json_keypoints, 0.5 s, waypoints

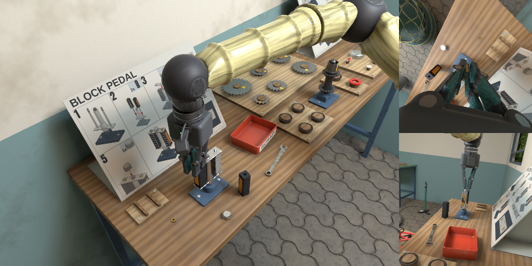R 741 -137 148, 0 -1 -100, 99 -11 0, 9. Camera 525 294 667, 31 -68 -66, -93 -37 -6
{"arm": {"points": [741.1, -135.9, 267.5, 726.6, -135.3, 147.5, 755.8, -138.7, 147.5]}}

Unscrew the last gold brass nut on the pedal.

{"arm": {"points": [725.9, -142.6, 267.3, 717.7, -153.2, 147.4, 733.2, -132.7, 147.3]}}
